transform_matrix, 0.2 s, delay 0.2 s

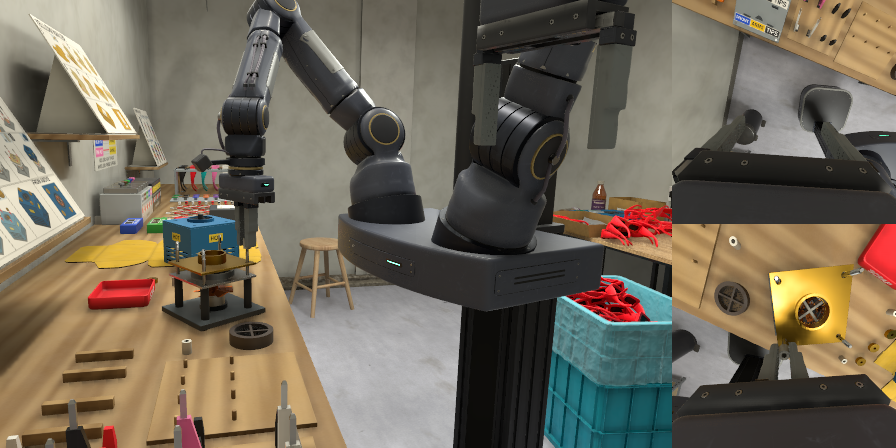R 370 -142 144, 0 0 -100, 31 -95 0, 14. L 299 439 343, 0 0 -100, 0 -100 0, 110. Base. Camera 654 744 337, -46 -87 -17, -88 47 2
right matrix: 0.951 0.309 0.002 0.370 0.309 -0.951 0.003 -0.142 0.003 -0.002 -1.000 0.144; gripper: 0.014
left matrix: 1.000 0.000 -0.002 0.299 0.000 -1.000 0.000 0.439 -0.002 0.000 -1.000 0.343; gripper: 0.110
base: 0.000 0.000 0.000

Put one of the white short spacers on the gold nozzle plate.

right matrix: 0.951 0.308 0.002 0.370 0.308 -0.951 0.003 -0.142 0.003 -0.002 -1.000 0.134; gripper: 0.000
left matrix: 1.000 0.000 -0.001 0.299 0.000 -1.000 0.000 0.439 -0.001 0.000 -1.000 0.343
